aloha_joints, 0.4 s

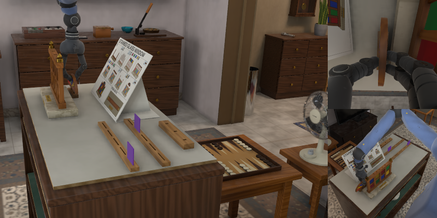R joints 111 8 -118 108 -60 14 7, 647 104 103, -3 0 -100, -100 -2 3, 9, tips 0 -16 176, 15 15 178, -15 15 178. Torso joints 686. Base. Camera 349 -1748 610, 36 87 -34, 93 -37 4
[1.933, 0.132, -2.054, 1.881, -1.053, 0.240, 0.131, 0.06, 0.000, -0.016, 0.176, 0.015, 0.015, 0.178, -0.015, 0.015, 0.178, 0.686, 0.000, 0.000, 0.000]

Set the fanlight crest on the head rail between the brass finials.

[2.018, 0.181, -2.011, 1.891, -1.101, 0.335, 0.098, 0.00, 0.000, -0.003, 0.170, 0.015, 0.003, 0.174, -0.015, 0.004, 0.174, 0.686, 0.000, 0.000, 0.000]
